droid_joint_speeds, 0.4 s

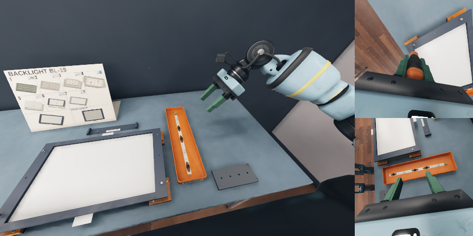R joints 106 53 -68 96 -65 78 133, 521 -190 213, 0 65 -76, 100 0 1, 62. L joints 136 98 -90 123 99 -109 76, 314 481 205, 1 0 -100, 75 -66 1, 29. Torso joints 429. Base. Head -10 45. Camera 182 -14 491, 70 -13 -70, -18 -98 0

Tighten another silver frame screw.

[-0.04, -0.01, 0.02, -0.01, -0.02, 0.00, -0.01, 0.44, 0.14, 0.00, -0.17, -0.02, -0.02, 0.01, 2.13, 1.00, 0.007, 0.000, 0.000, 0.000, 0.00, 0.00]
